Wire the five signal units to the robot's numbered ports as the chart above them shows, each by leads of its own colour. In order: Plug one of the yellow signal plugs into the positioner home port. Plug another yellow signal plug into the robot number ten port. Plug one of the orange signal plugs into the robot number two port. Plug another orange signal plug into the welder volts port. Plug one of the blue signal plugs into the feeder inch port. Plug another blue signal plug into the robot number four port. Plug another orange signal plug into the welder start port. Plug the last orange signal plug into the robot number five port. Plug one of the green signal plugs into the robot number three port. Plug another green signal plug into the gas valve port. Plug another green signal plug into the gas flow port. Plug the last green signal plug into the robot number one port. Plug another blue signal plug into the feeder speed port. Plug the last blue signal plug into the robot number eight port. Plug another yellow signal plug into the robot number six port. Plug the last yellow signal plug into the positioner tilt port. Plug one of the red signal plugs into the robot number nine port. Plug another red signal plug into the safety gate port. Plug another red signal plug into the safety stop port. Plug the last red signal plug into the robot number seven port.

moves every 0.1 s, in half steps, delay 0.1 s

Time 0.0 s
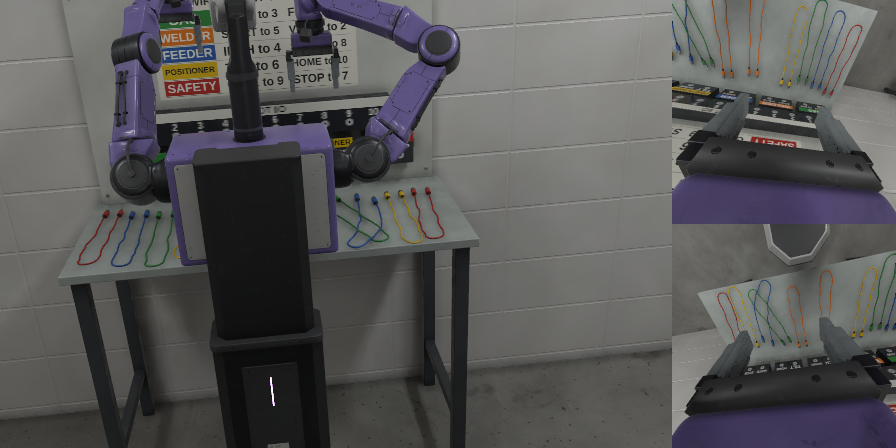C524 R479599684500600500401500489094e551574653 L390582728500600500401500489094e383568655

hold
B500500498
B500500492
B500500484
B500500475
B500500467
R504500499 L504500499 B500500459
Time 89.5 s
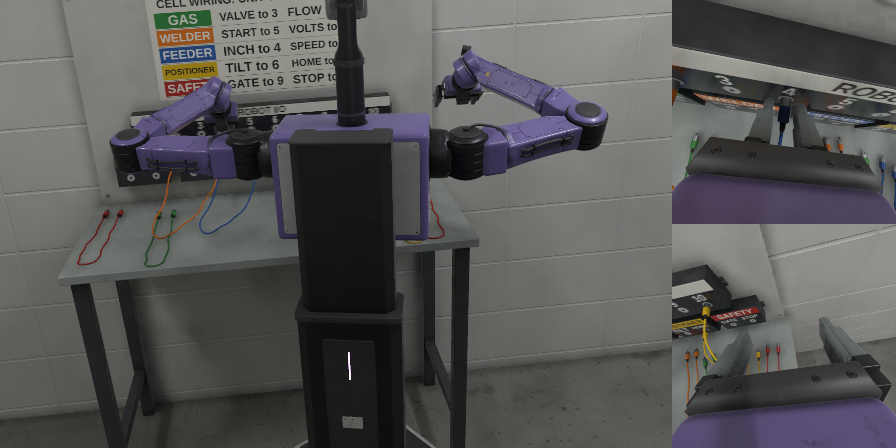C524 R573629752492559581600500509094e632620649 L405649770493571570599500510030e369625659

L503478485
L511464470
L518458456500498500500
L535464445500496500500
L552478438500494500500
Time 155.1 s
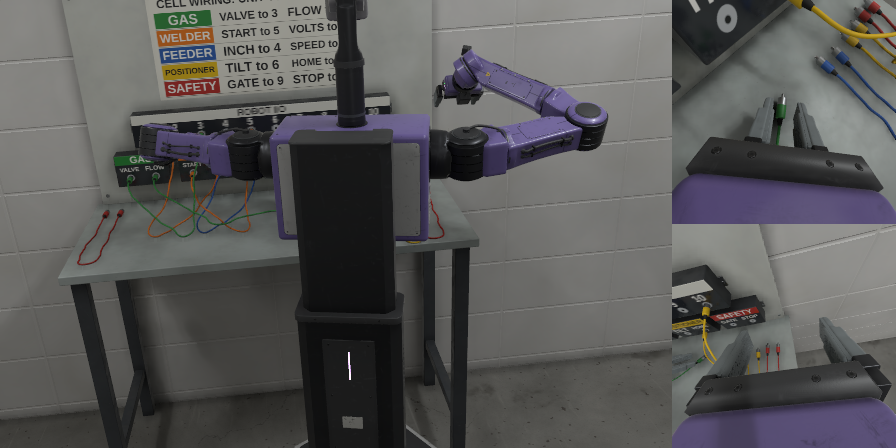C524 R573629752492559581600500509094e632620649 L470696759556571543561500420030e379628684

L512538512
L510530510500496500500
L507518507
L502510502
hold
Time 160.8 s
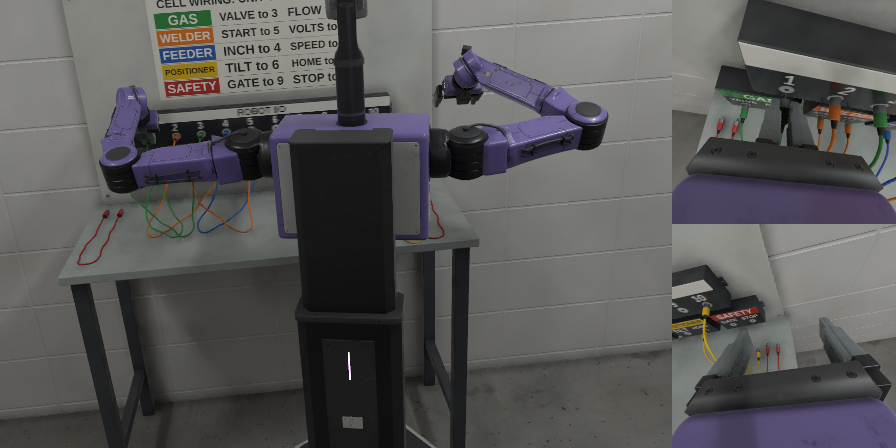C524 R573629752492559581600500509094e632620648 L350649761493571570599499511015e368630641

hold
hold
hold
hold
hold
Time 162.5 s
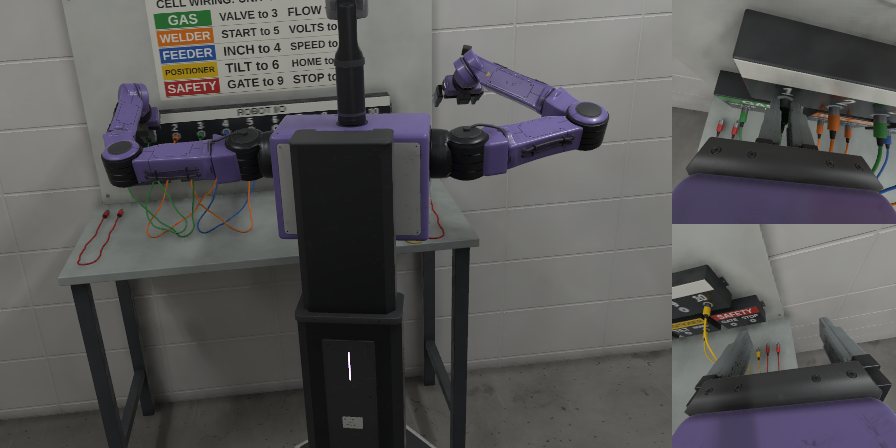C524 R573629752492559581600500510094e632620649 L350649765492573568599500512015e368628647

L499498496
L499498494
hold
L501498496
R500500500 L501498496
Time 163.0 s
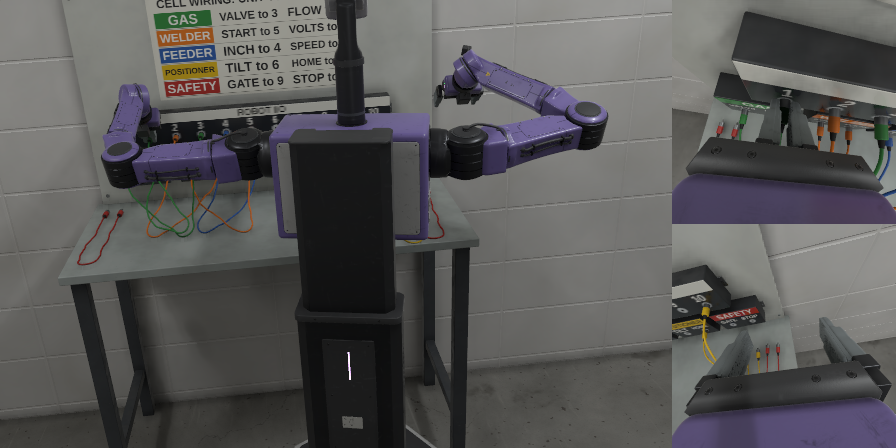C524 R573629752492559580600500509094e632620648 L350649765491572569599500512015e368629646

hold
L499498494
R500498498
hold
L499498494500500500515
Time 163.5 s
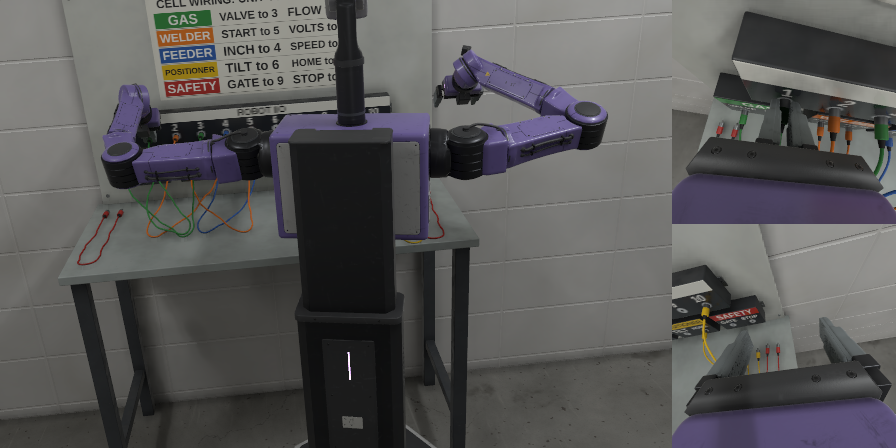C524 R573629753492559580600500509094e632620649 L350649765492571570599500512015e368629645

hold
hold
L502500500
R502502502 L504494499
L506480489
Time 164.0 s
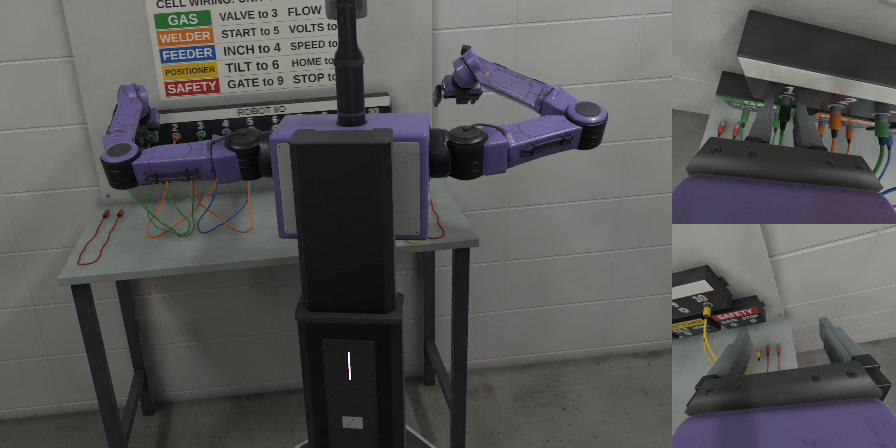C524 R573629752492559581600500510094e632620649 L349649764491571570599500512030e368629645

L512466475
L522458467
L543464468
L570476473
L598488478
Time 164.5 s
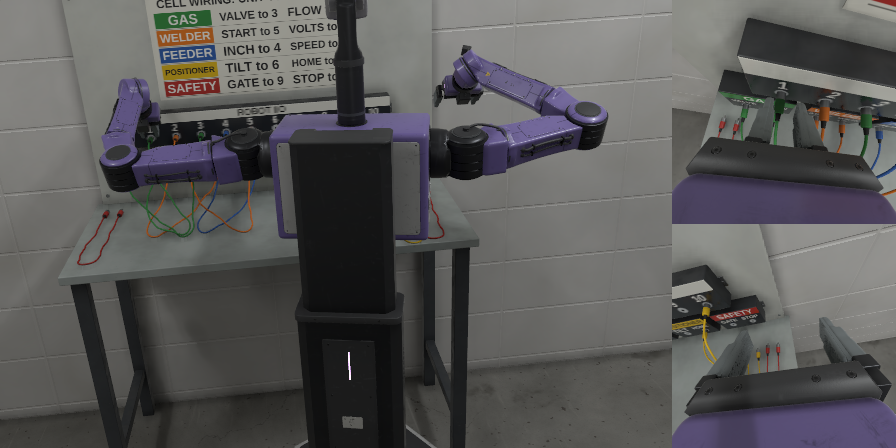C524 R573629752492559581600500509094e632620649 L354643759491571570599500512030e368630641

L622496480e501500482
L636500479500502500500e501496486
L644506478
L644508476
L644516476
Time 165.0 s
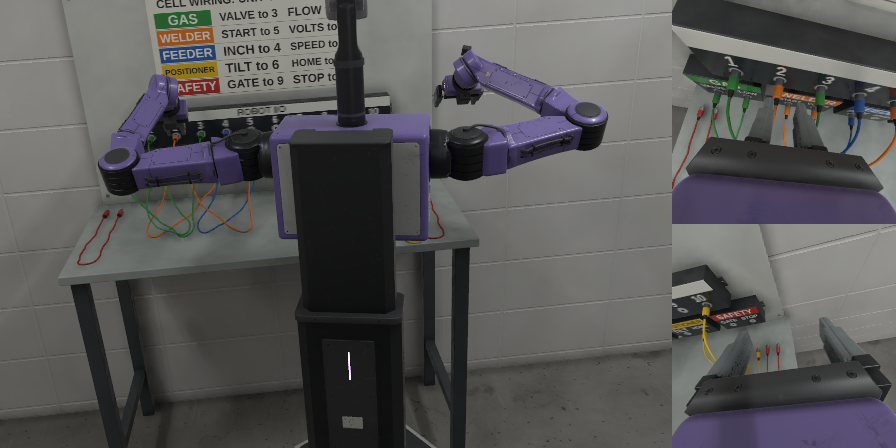C524 R573629752492559581600500509094e632620649 L378642755491571570599501511030e368630638

L644520478500502498500
L642526478
L642530478
L640536478500502500500
L640538478
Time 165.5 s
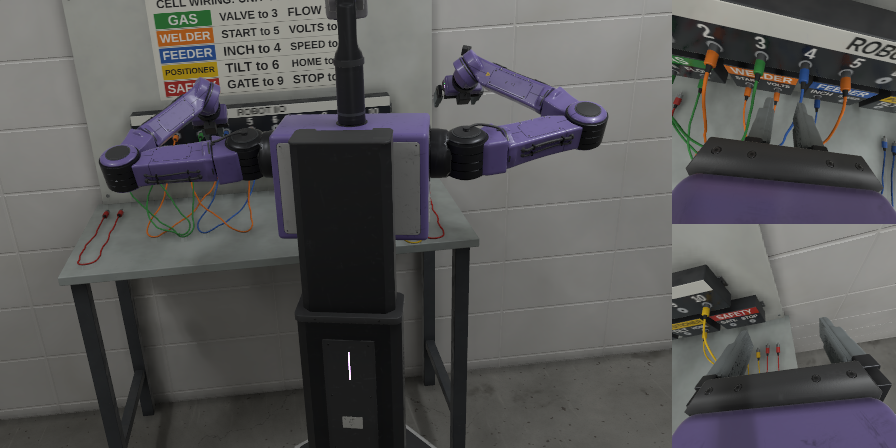C524 R573629752492559580600500509094e632620649 L406647750492571570599500511030e368629644

L636540479500502500500
L631540480
L619540486
L610542492500502500500
L605546497
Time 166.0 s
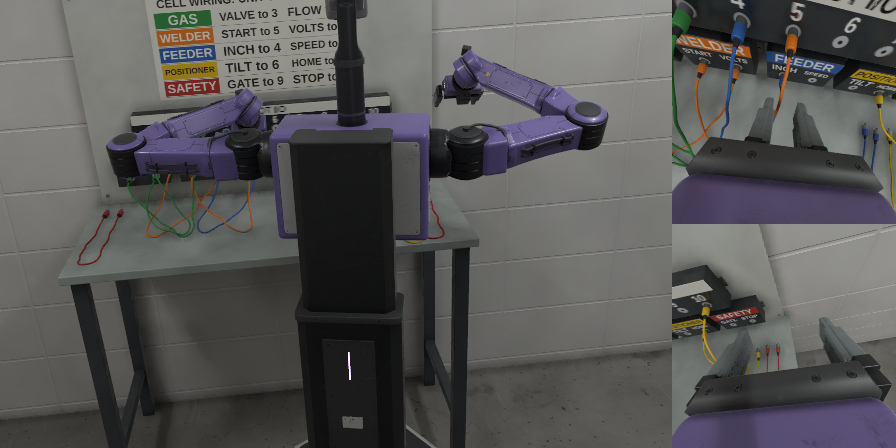C524 R573629752492559581600500509094e632620649 L432654747492571570599501510030e370625661

L606552499
L606558503
L609566508502502498500e561504621
L609574517
L610580523
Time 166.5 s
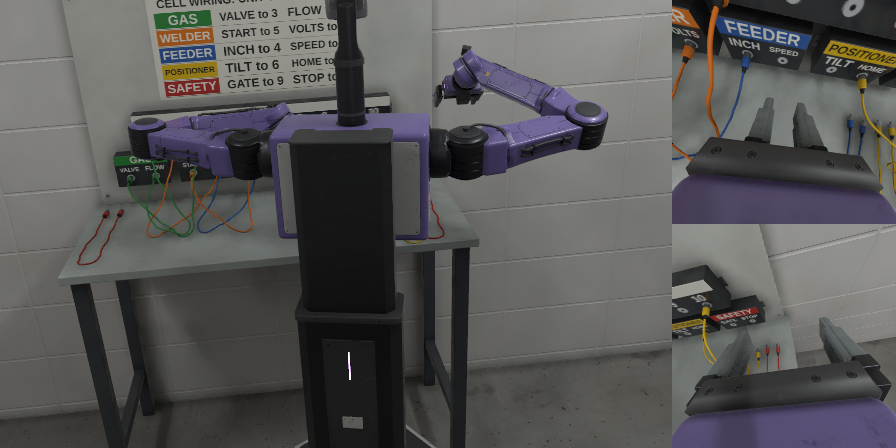C524 R573629752492559581600500509094e632620649 L451664747493571570600501510030e376623679

L609586529500502500500
L609590531500502500500
L610592533
L605588531
L599578529
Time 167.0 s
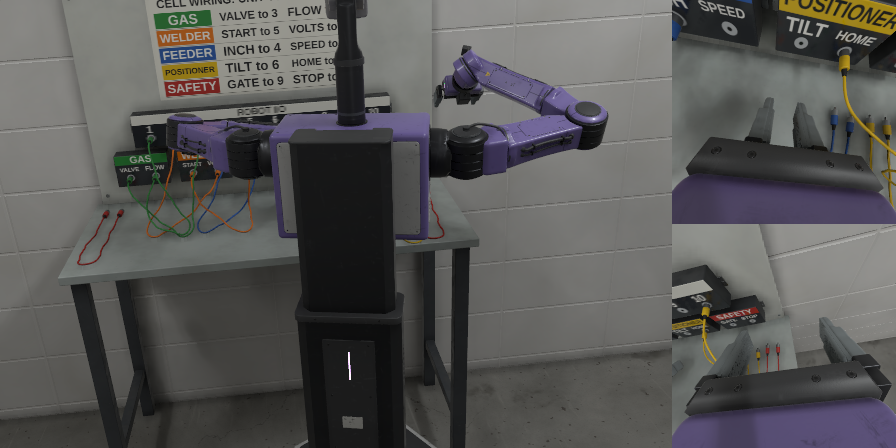C524 R573629752492559580600500509094e632620649 L475683753493571570600501509030e399629704

L589560522
L580540516e578532537
L575524511
L570514507
L568510506
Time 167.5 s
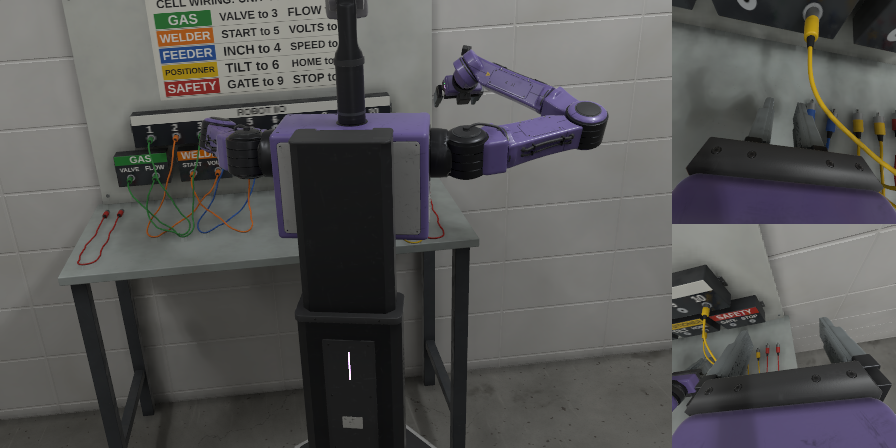C524 R573629752492559580600500509094e632620649 L492693757493571570600501509030e415635713

L562508505500502500500
L547506503
hold
L513500502
hold
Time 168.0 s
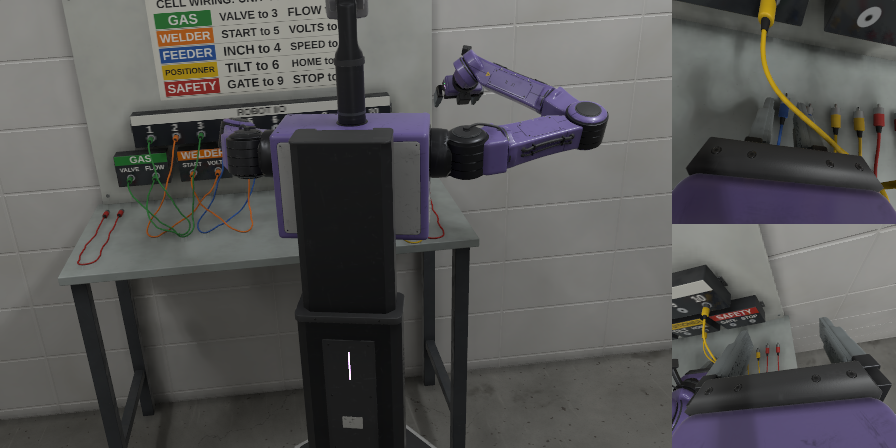C524 R573629752492559581600500509094e632620649 L502695758494571570600501508030e424636715

hold
L500500500
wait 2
L498506502
L499516506500502498500
L499528514
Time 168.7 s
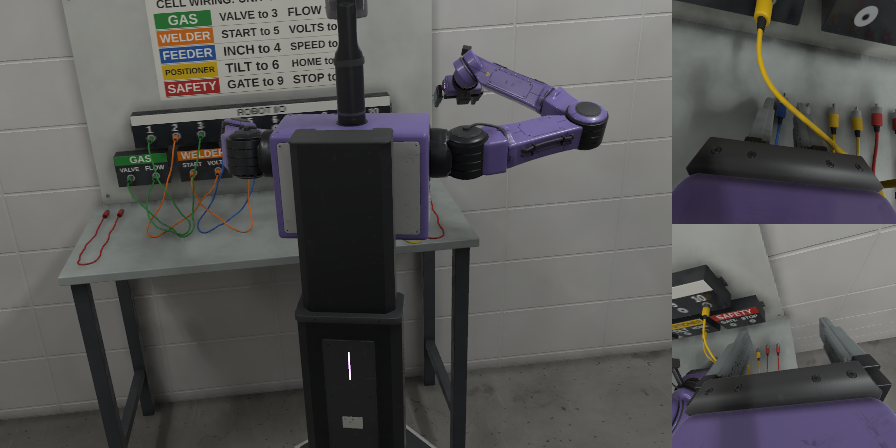C524 R573629752492559581600500509094e632620649 L502695758494571571600500508030e424636715

L497538519
L497538519500502500500
L499532514
L500520510
hold
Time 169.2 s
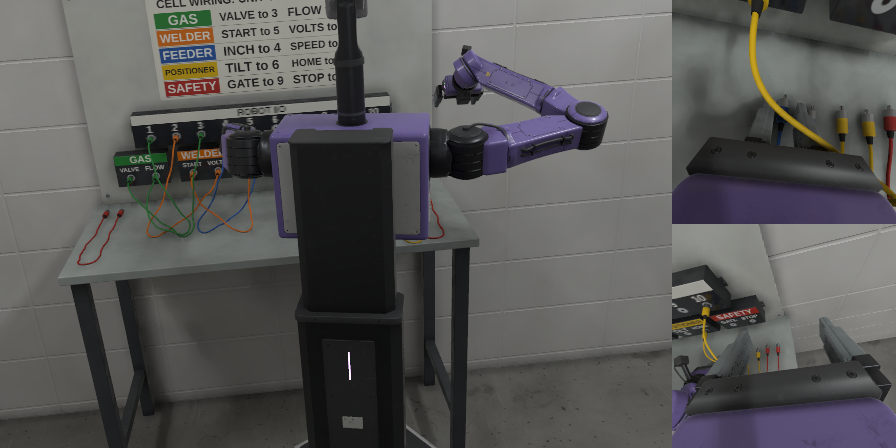C524 R573629752492559580600500509094e632620649 L502701761495571570600500507030e424640714

hold
L500500500500500500470
hold
hold
hold
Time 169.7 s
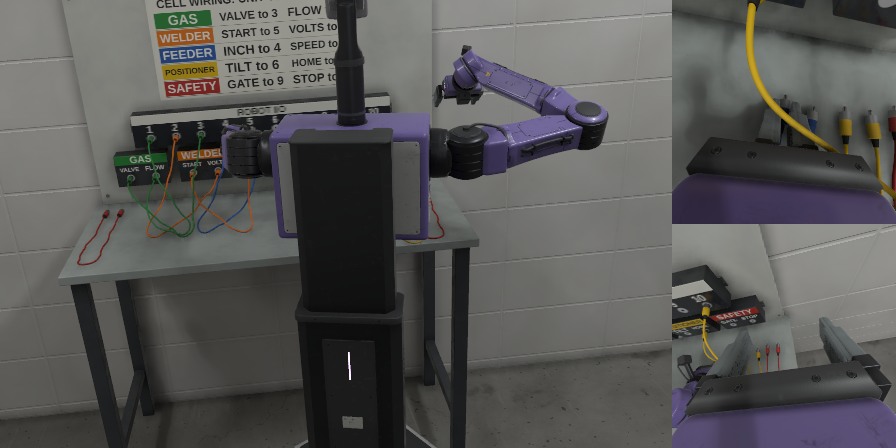C524 R573629752492559581600500509094e632620649 L502702762495571570600500507015e424640714

hold
hold
L501484492
L499470484
L488456478
L473454476
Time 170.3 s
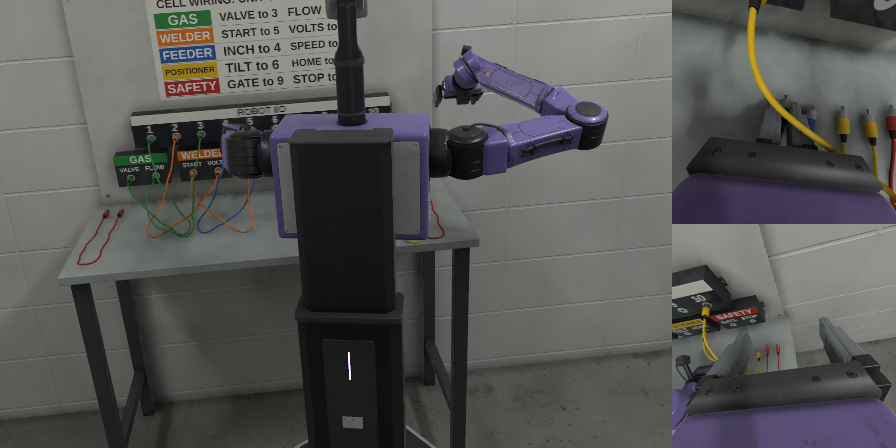C524 R573629752492559580600500509094e632620649 L502700761496571571600500506014e423639714

L454462480
L436472485500498500500
L429478489
L430476486
L447462479500498500500
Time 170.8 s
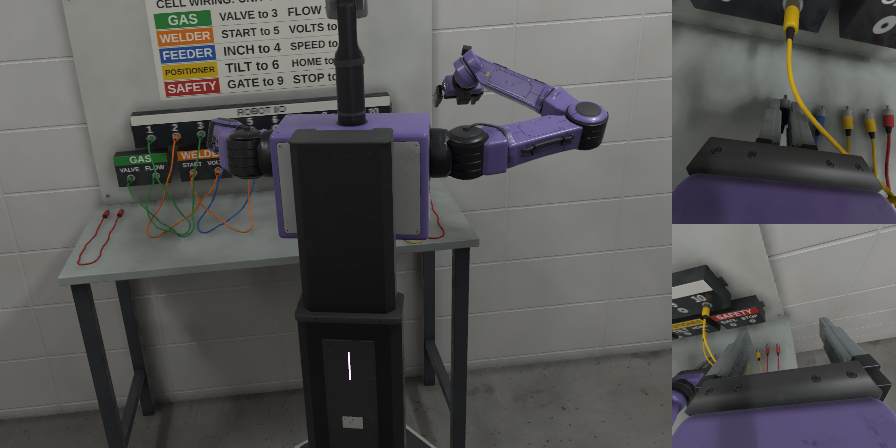C524 R573629752492559581600500510094e632620649 L492693757495571571600500507014e411634711

L466446470
L483430462
L490422457
L487424464e482464491
L477434476
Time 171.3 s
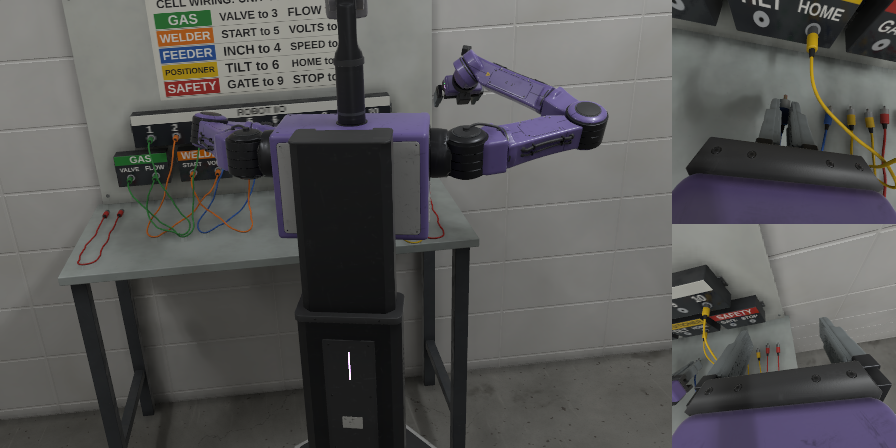C524 R573629752492559581600500509094e632620649 L486681751495570571600499507014e405626709

L464446490
L450458503500498500500
L435468514
L423478526
L411486537500498500500
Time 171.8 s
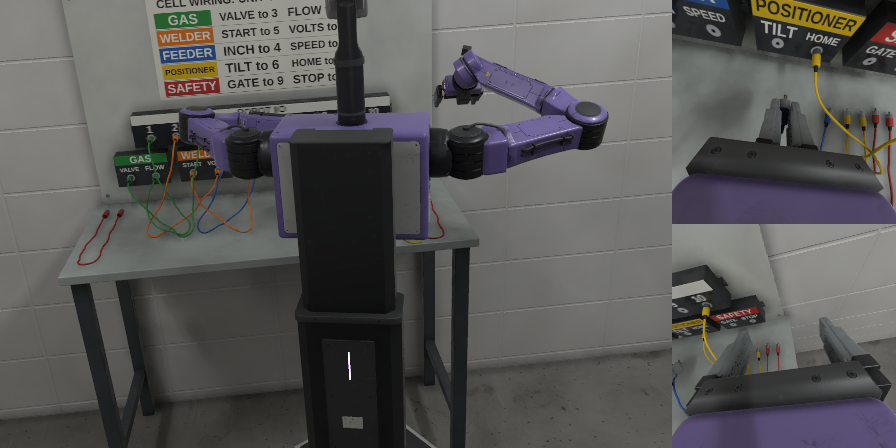C524 R573629752492559581600500510094e632620649 L479672749495571571600499508014e398624704

L399490547500496500500
L384496556
L377500559
L381506559
L396514552500498500500
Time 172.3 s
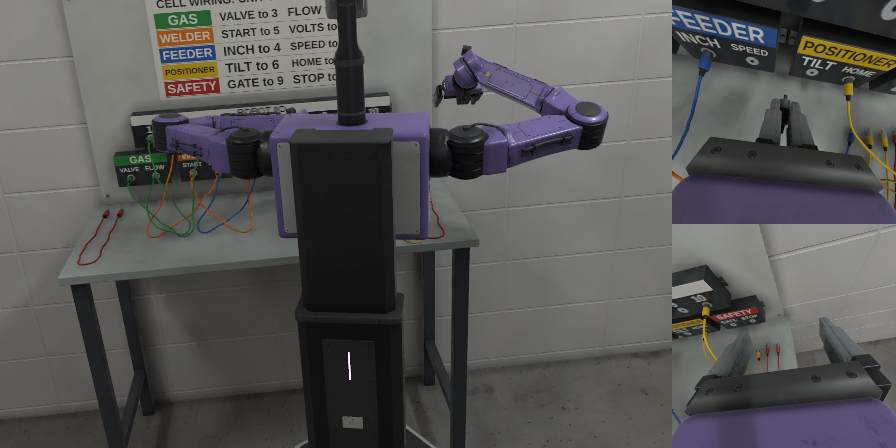C524 R573629752492559581600500510094e632620649 L456670760493571570600500510014e381625687

L424526542
L456540535
L478544533
L490540534
L495528527
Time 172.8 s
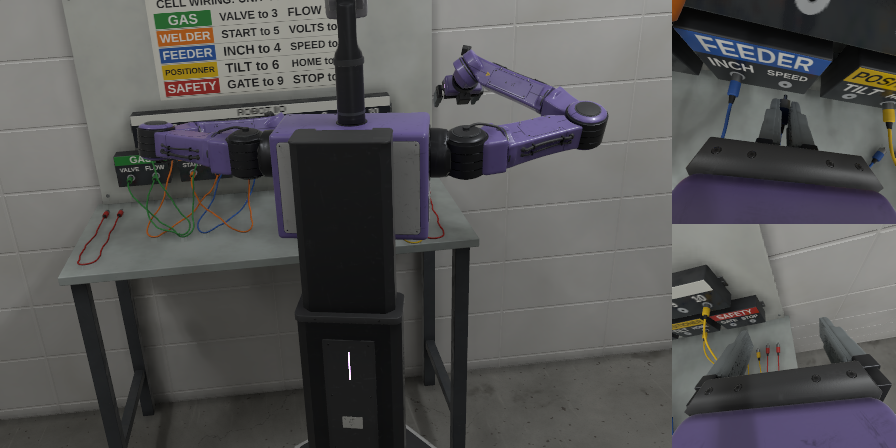C524 R573629752492559581600500509094e632619649 L444677768493571570599500511014e379627683

hold
hold
hold
hold
hold
hold
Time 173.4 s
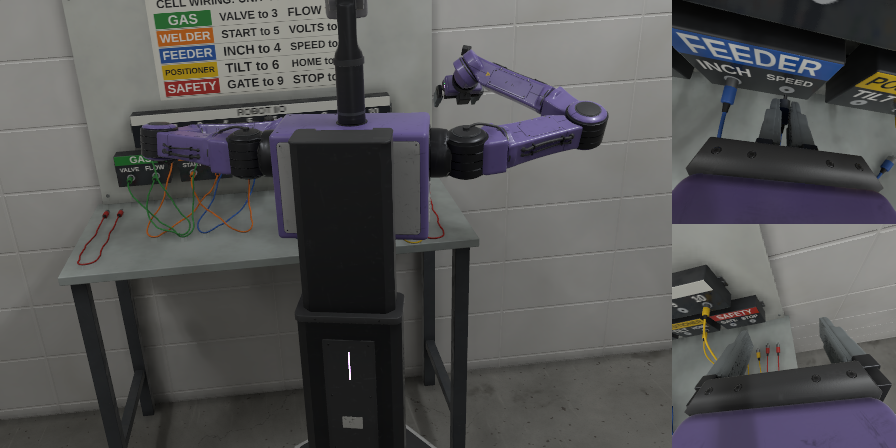C524 R573629752492559581600500509094e632619649 L443679771493571570599499511014e379627684

L501500504
L501500508498498500500
L500500512
L499498516
L498498521498500500500e505508507
L498498523e506506509
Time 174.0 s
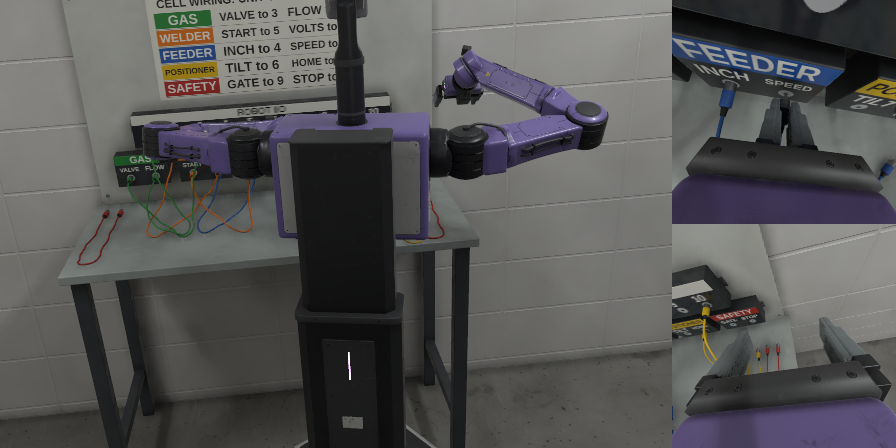C524 R573629752492559581600500509094e632619649 L443679773492572569599500512014e380627686

L496500525
L497500527
L496500525
hold
R499502504 L499500506
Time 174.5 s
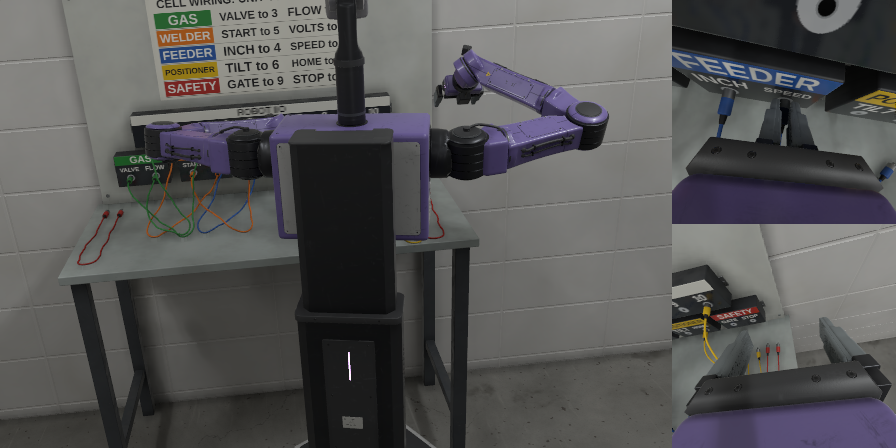C524 R573629752492559581600500509094e632620649 L443679775492573568599500511014e381628687

L499500496
L501500494
hold
L501500496
hold
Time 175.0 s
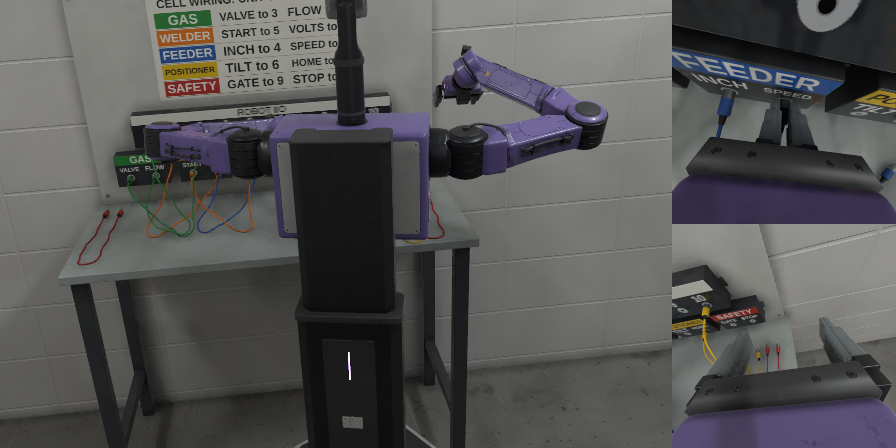C524 R573629752492559580600500509094e632620649 L443679775492572569599500511014e381628687

L499500496
R500500500
L499500496500500500516
hold
hold
hold
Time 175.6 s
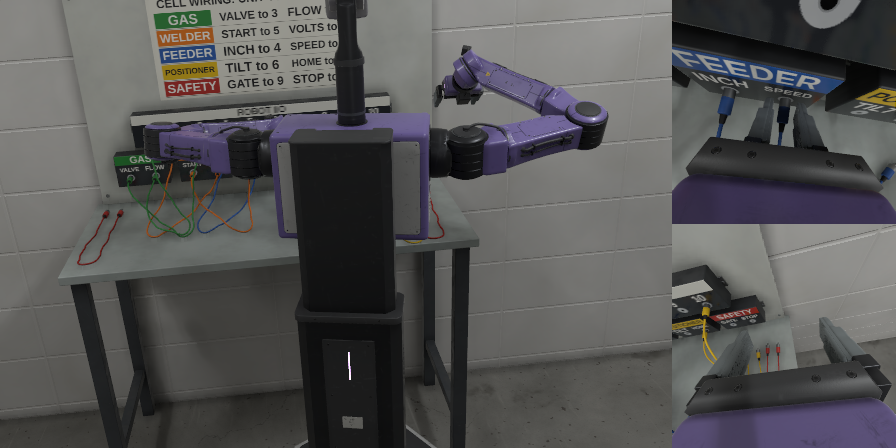C524 R573629752492559581600500509094e632620649 L443679774492572569599500511030e381628686

R492500499500500500496 L503492493
R475502498498502500500 L503478485
R445502498496504499490 L502450467
R410504496494508499500 L497420452
R381504495494510499489 L491394439
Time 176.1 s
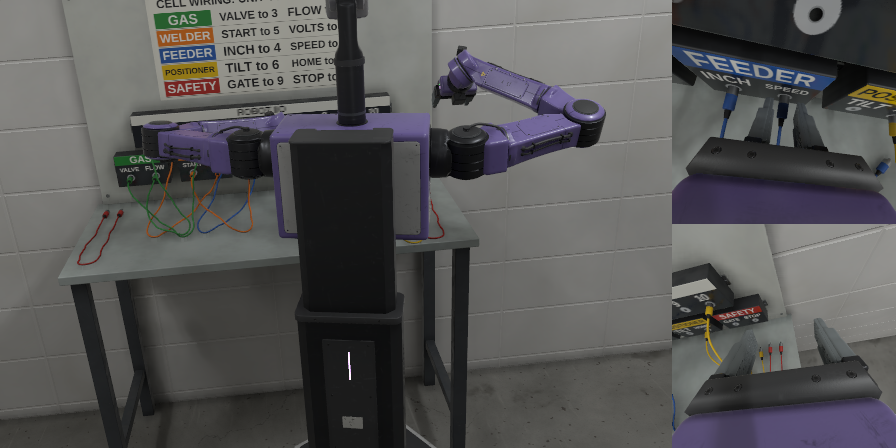C524 R569630752493560580600500508080e632619651 L443675772492572569599500511030e380627685

R365506494492512499500e436468615 L484380436
R358506493492512499489 L480380437
R357506494490512500500 L477392443
R357508494490512500490 L472406448
R361508495490512500500 L463420454
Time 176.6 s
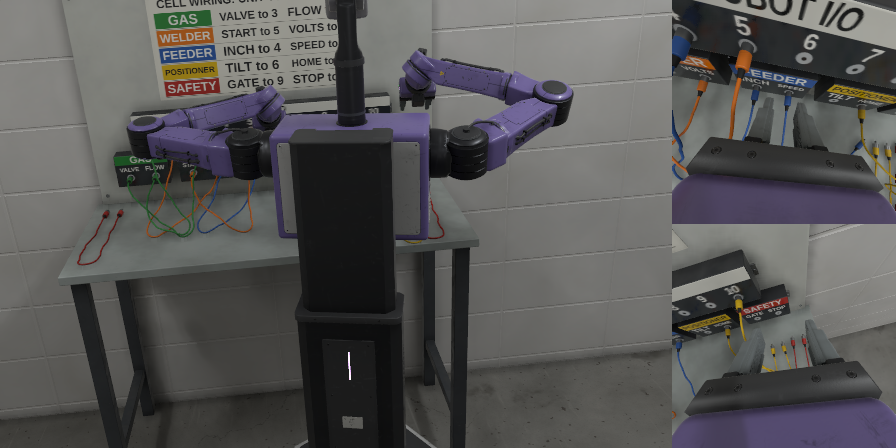C524 R539631751500565576600500500048e615610677 L440651759492571570599500511030e374622674

R373510495492512499494 L454430458
R389512496494512499500 L448438459
R408518497494512501495 L438446461
R422526498496512501500 L428452460
R433538500496514501496 L413460459
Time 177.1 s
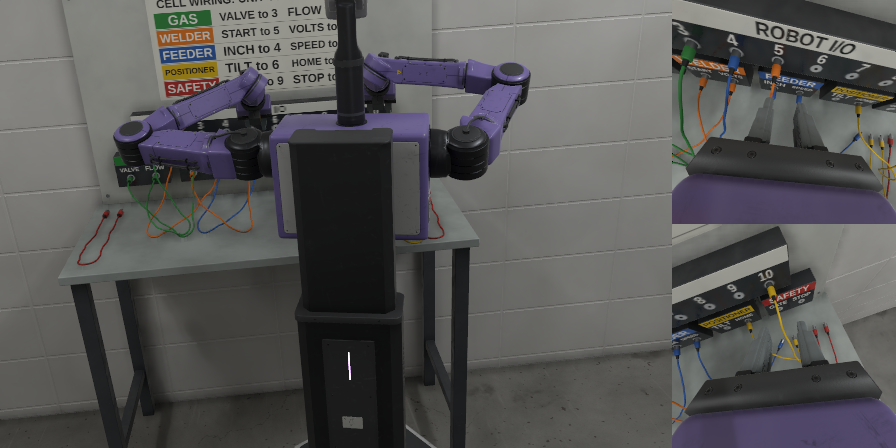C524 R519633751506569573600500492037e598604688 L430640751492572569599500511030e371622665

R443548502496516501500 L399466458
R454556504496518501500 L384470456500500502500e488536388
R465566506498518500500 L374474454502500502500e499538386
R477576508498520500497 L367476453e506536387
R489584508500520500500 L365478452
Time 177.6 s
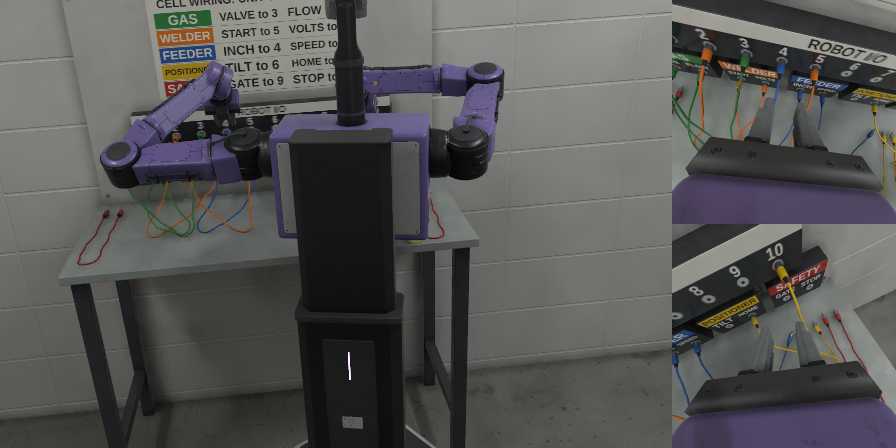C524 R508645752515570569598500479030e582605696 L406633742492571570599500511030e368630641

R500590510500522500500 L378482453
R506594511500522500500 L401488461
R512598512500524500500 L434494473500500500500
R514600512500524500500 L465498486
R514600512500524500500
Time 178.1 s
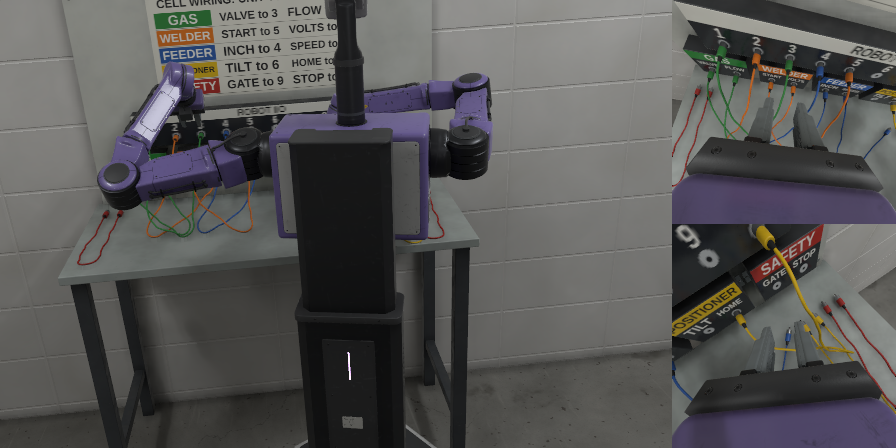C524 R509664754526571566593499464030e576613699 L388630735492571570599500511030e371635628

R514600512500524502500
R514600510500524502500 L500500498
R514600510500524500500
R510596510500522500500
R503588514500520500500
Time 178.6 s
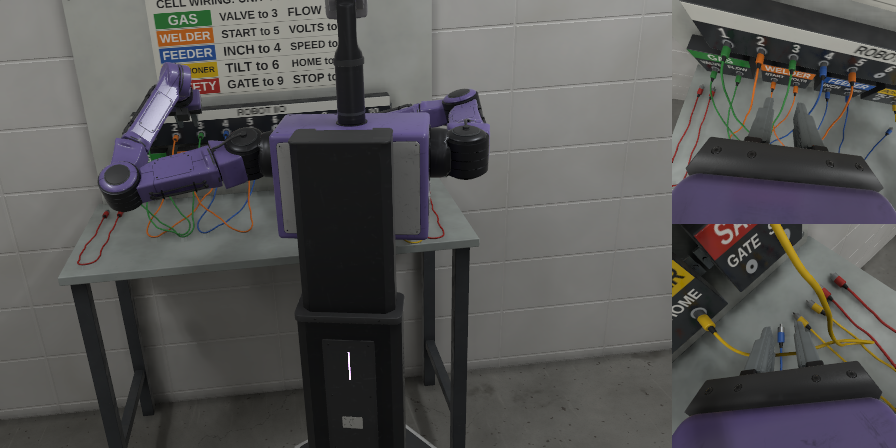C524 R512684756536571561586500449030e570623701 L387630735492571570599500511030e371635627

R493574518500516500500
R482554522
R479534518
R486518513500502500500
R493508505
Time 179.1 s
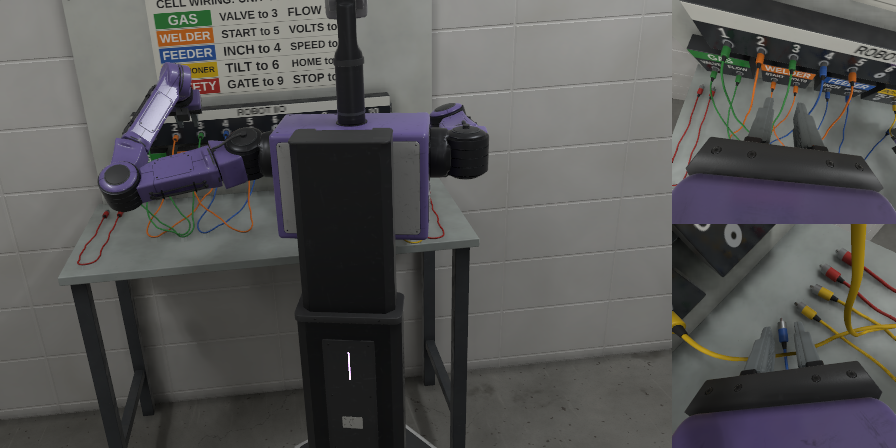C524 R509694760541571558582499442030e563631701 L387630735492571570599500511030e371635627

hold
hold
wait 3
R503506504
R505514507500500502500
R508528513500502502500
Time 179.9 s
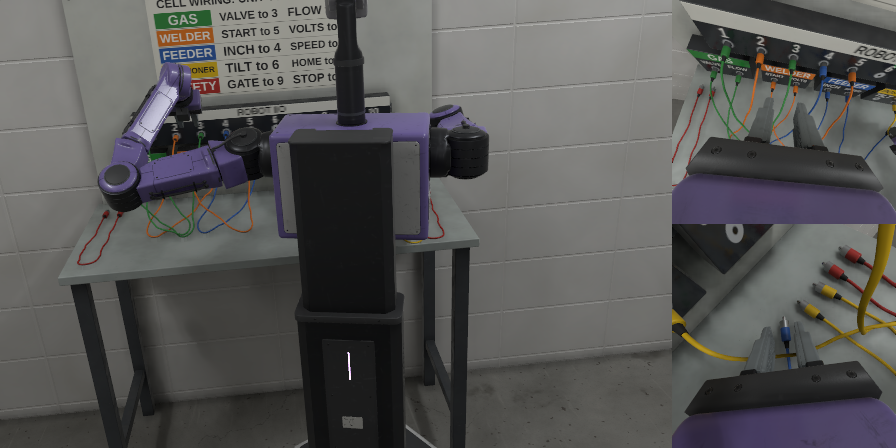C524 R509695760541571558582500442030e562632701 L387630735492571570599500511030e371635627

R511536516
R511538516
R510530512502502500500
R507520507
hold
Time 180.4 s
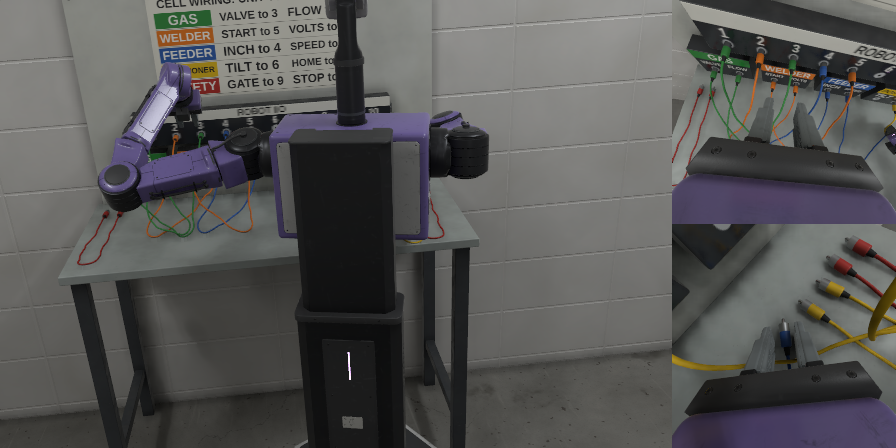C524 R511701763541571557581500441030e562635701 L387630735492571570599500511030e371635627

hold
R500502500500500500470
hold
R500500500
hold
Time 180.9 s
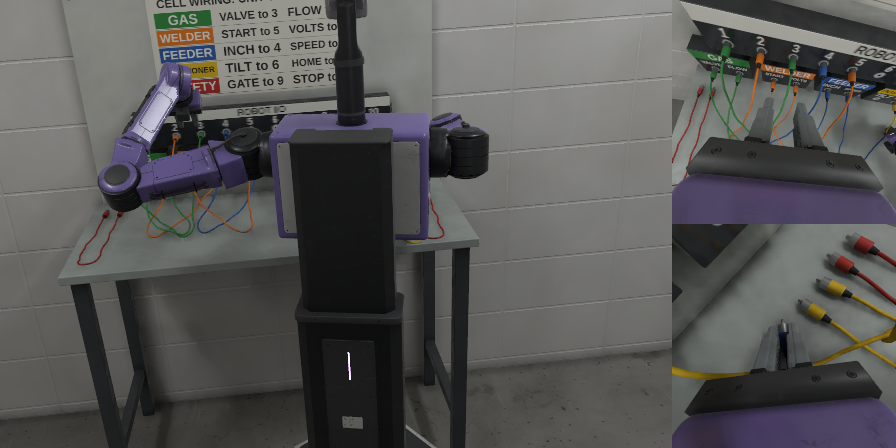C524 R511702763542570558581501441014e562636701 L387630735492571570599500511030e371635627

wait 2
R497484492e502496502
R493468485
R496452476
R503444471500498500500
R509442470500492500500
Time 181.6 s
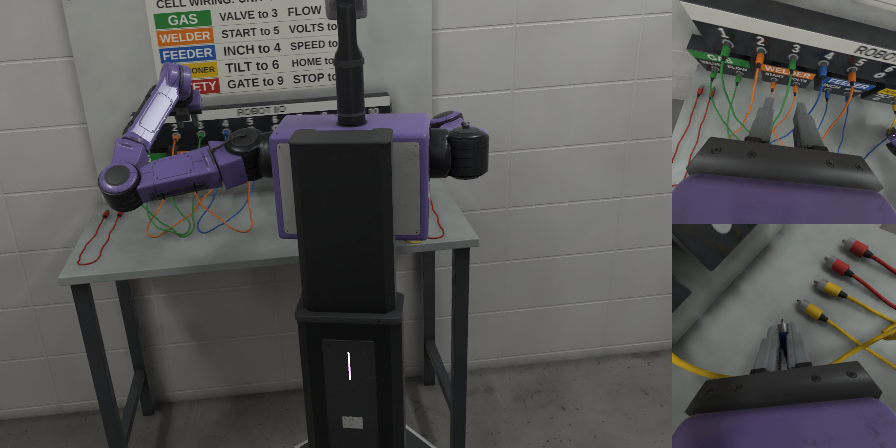C524 R511698761541571558581501441014e563634701 L387630735492571570599500511030e371636628

R510436476500486500500
R499426484500480500500
R488414492498476500500
R477404496500472500500
R473400497500470498500
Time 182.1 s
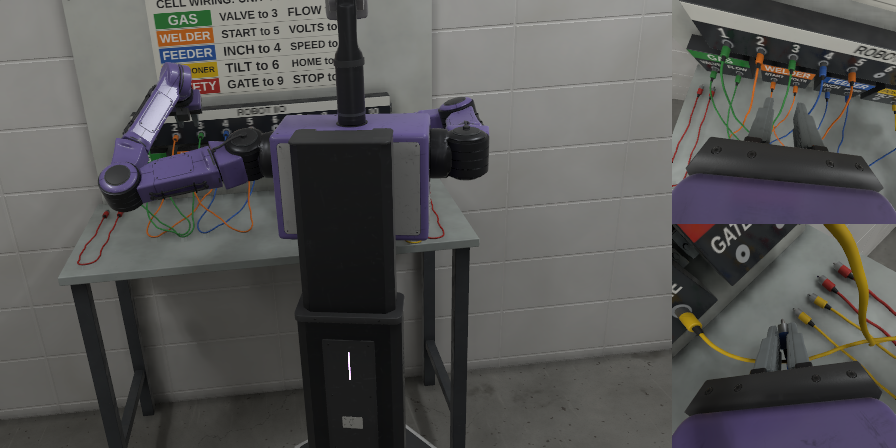C524 R511685757535571561586501449014e570625701 L388630735492571570599500511030e371636628

R471398497500468500500
R471400497500468500500
R471400499500468500500
R471400499500470500500
R467398500500468500500
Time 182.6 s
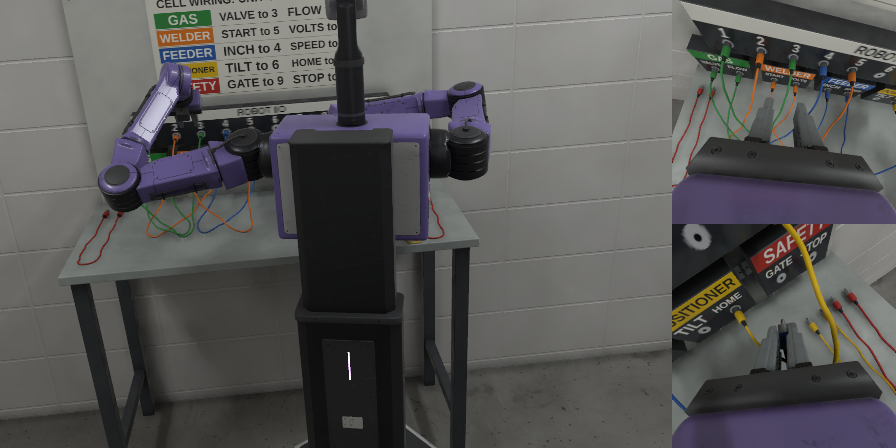C524 R505663757520571568596500471014e575614699 L387630735492571570599500511030e371636628

R466400502500468500500
R463406507500468500500
R459414512500470500500
R457432518500474500500
R452452525500476500500
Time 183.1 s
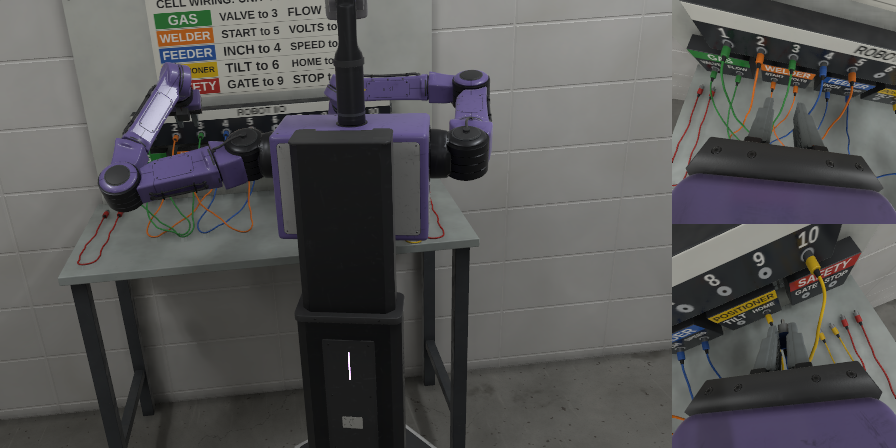C524 R499646757507571570599500490014e576609698 L387630735492571570599500511030e371636628

R442480539500478500500
R432502553500478502500
R430526562500480502500
R437540566502482502500
R452546562
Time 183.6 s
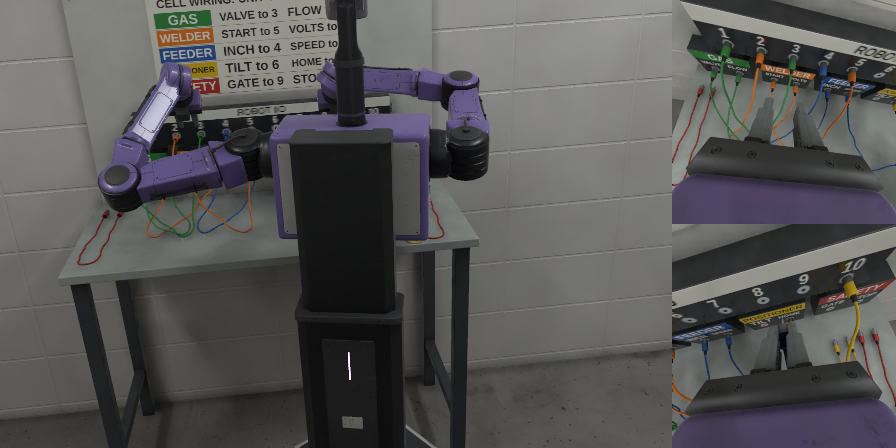C524 R486643766496572570600500506014e566612700 L387630735492571570599500511030e371636628

R471542552502492502500
R486528533
hold
hold
R500502502
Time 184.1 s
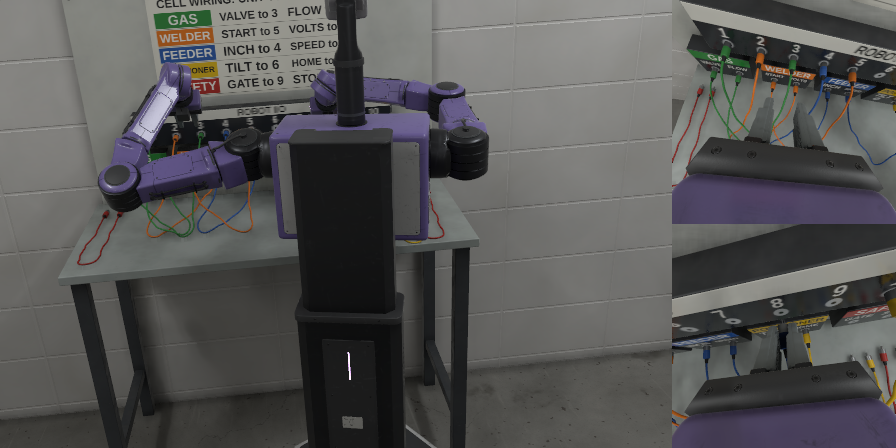C524 R481649775492571570599501511014e561616701 L387630735492571570599500511030e371636628

hold
hold
hold
hold
hold
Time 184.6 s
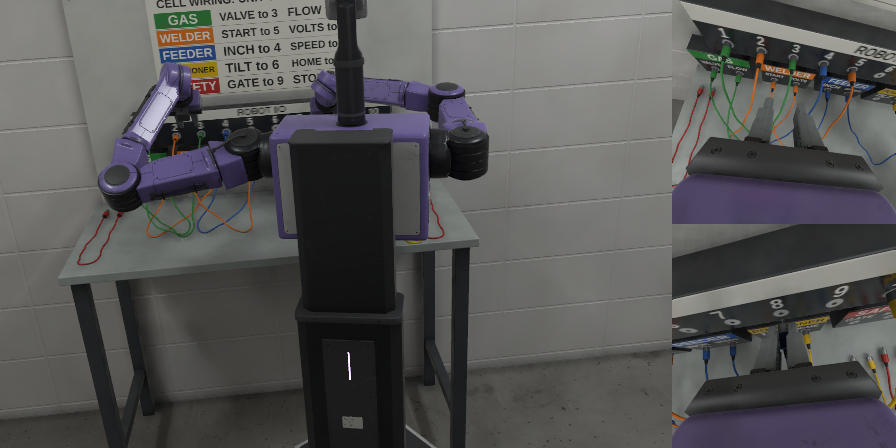C524 R481649775492571570599501511014e561617701 L387630735492571570599500511030e371636628

hold
hold
hold
hold
hold
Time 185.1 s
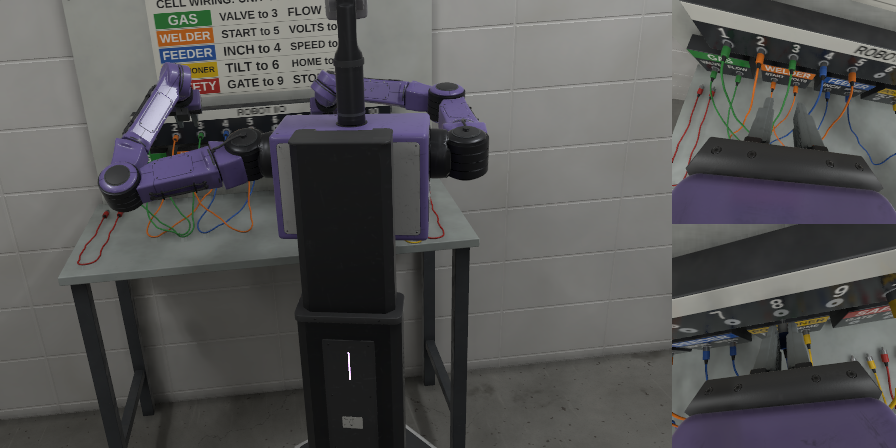C524 R481649775492571570599501511014e561617701 L387630735492571570599500511030e371636628

hold
hold
hold
R501498506500498498500
R500498510500496498500
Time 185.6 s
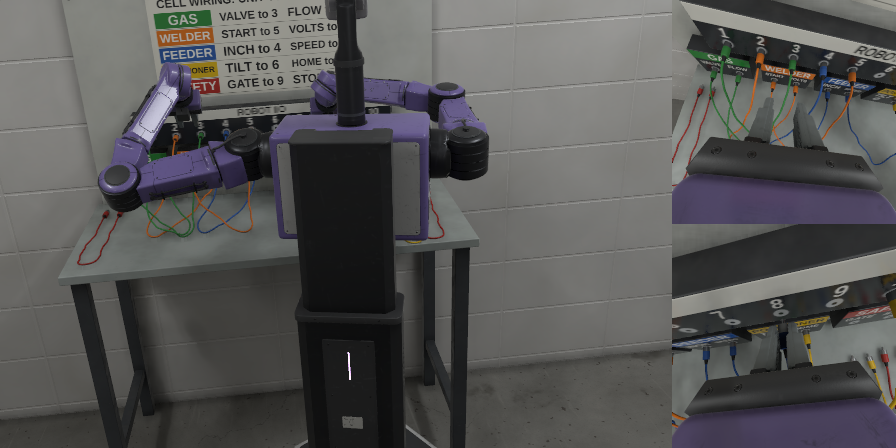C524 R481649775492571570599501511014e561617701 L387630735492571570599500511030e371636628

R499498514
R497498517
R498500521
R498500523
R499500527500500500500
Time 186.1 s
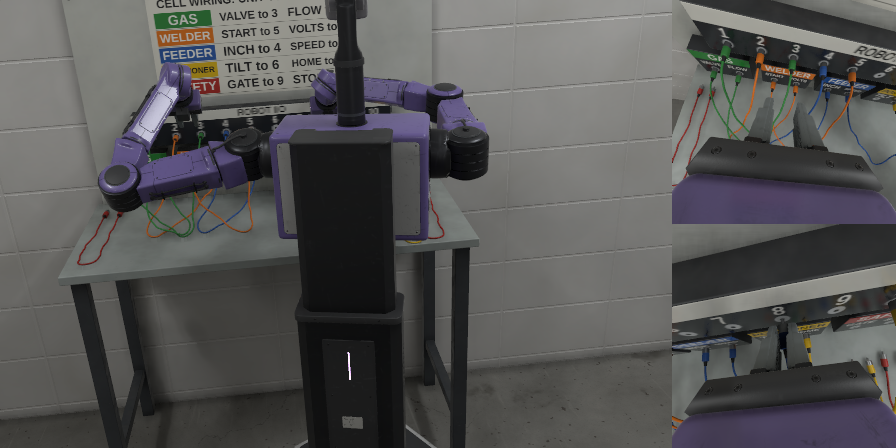C524 R480649777491571570599500513014e559617701 L387630734492571570599500511030e371636628

R500500531
R499500529
R499500527
hold
hold
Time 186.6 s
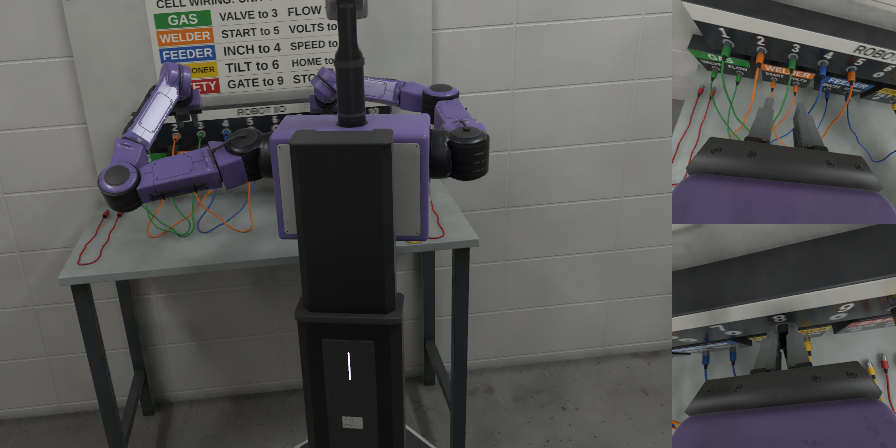C524 R480649779491572568599500512014e557617701 L388630734492570571599500511030e371636628

hold
hold
R499500508
R502500498
R501500496
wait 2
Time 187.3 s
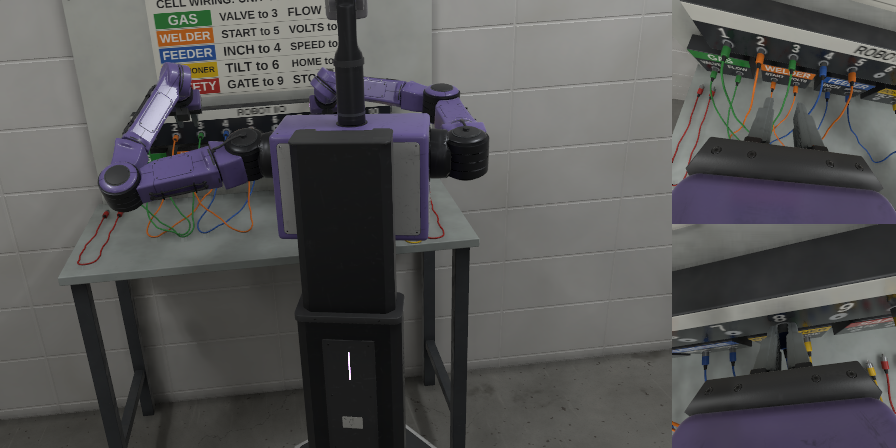C524 R480649779491571570599500512014e558617701 L387630735492571570599500511030e371636628

hold
hold
hold
R502500498500500500516
hold
